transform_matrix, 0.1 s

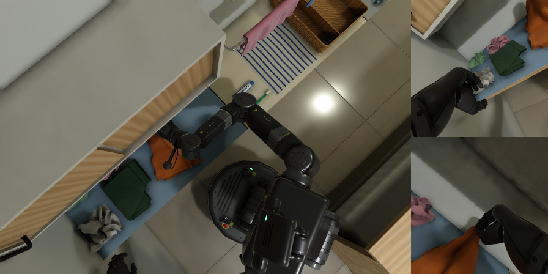R 608 -128 145, 53 -9 -84, 83 -15 54, 0, tips 15 49 120, 18 59 126, 4 55 125, -13 50 122, -28 52 109. L 448 360 153, 13 -5 -99, -93 34 -14, 30, tips 15 -25 124, 21 -69 125, 4 -69 125, -12 -70 122, -27 -72 109. Base. Camera 339 -58 1179, 5 -11 -99, -90 -43 0
right matrix: 0.178 0.830 0.529 0.608 0.984 -0.151 -0.094 -0.128 0.001 0.537 -0.844 0.145; gripper: 0.000; thumb: 0.015 0.049 0.120; index: 0.018 0.059 0.126; middle: 0.004 0.055 0.125; ring: -0.013 0.050 0.122; little: -0.028 0.052 0.109
left matrix: -0.344 -0.929 0.133 0.448 -0.939 0.341 -0.047 0.360 -0.002 -0.141 -0.990 0.153; gripper: 0.030; thumb: 0.015 -0.025 0.124; index: 0.021 -0.069 0.125; middle: 0.004 -0.069 0.125; ring: -0.012 -0.070 0.122; little: -0.027 -0.072 0.109
base: 0.000 0.000 0.000

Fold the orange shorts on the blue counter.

right matrix: 0.230 0.865 0.445 0.620 0.973 -0.207 -0.099 -0.131 0.007 0.456 -0.890 0.128; thumb: 0.019 0.066 0.111; index: 0.020 0.039 0.118; middle: 0.005 0.048 0.122; little: -0.027 0.053 0.109
left gripper: 0.029; index: 0.021 -0.068 0.125
